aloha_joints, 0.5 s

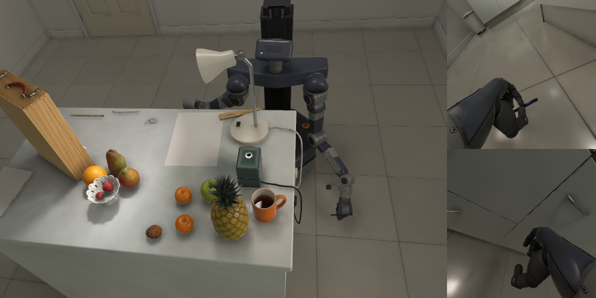R joints 104 54 -48 118 64 -102 3, 316 -469 493, 0 0 -100, 97 -26 0, 27, tips 16 18 107, 16 76 108, 6 43 74, -10 40 66, -21 39 60. L joints 37 14 -3 57 -146 45 138, 480 373 76, 2 -17 -98, -99 -14 0, 0, tips 17 -36 106, 19 -52 108, 7 -45 63, -11 -43 56, -22 -42 52. Torso joints 33. Camera 1545 95 1955, -62 -19 -76, -15 98 -13
[0.650, 0.248, -0.052, 0.989, -2.540, 0.787, 2.409, 0.00, 0.017, -0.036, 0.106, 0.019, -0.052, 0.108, 0.007, -0.045, 0.063, -0.011, -0.043, 0.056, -0.022, -0.042, 0.052, 1.807, 0.949, -0.831, 2.055, 1.116, -1.780, 0.047, 0.28, 0.016, 0.018, 0.107, 0.016, 0.076, 0.108, 0.006, 0.043, 0.074, -0.010, 0.040, 0.066, -0.021, 0.039, 0.060, 0.033]

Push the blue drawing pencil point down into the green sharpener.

[0.656, 0.246, -0.058, 0.997, -2.542, 0.794, 2.413, 0.00, 0.018, -0.042, 0.103, 0.020, -0.046, 0.104, 0.007, -0.045, 0.063, -0.011, -0.043, 0.056, -0.022, -0.041, 0.052, 1.804, 0.951, -0.823, 2.054, 1.119, -1.787, 0.047, 0.28, 0.016, 0.018, 0.107, 0.016, 0.075, 0.108, 0.006, 0.043, 0.074, -0.010, 0.040, 0.066, -0.021, 0.039, 0.060, 0.085]
